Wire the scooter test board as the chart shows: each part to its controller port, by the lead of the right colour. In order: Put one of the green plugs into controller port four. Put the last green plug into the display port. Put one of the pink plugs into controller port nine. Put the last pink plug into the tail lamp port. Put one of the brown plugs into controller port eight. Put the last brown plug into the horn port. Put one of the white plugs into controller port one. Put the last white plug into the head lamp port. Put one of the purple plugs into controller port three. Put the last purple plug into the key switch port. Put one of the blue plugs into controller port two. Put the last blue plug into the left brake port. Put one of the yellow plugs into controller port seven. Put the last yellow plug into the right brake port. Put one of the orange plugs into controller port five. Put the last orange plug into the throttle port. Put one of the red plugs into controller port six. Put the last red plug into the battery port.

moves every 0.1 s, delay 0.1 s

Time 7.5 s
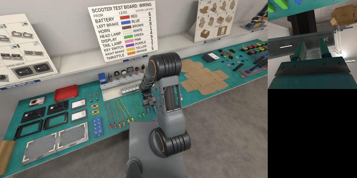C555 R530663311527556422595499532041e525557319 E500555

R476532510501500501500
R487524506
R494515503
R498507501
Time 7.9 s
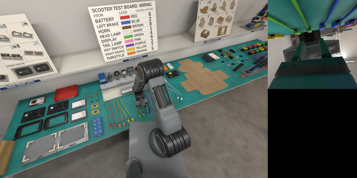C555 R520676315528556422594499534041e516569326 E500555

R500503501
hold
hold
hold
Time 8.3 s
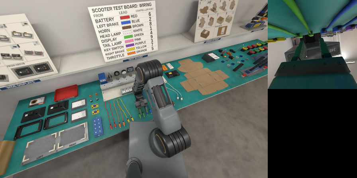C555 R519678316527557423594500533041e516570327 E500555

hold
R501501499500502501484
R502502499501504501500
R502502499501505501500
R502503499500504500500
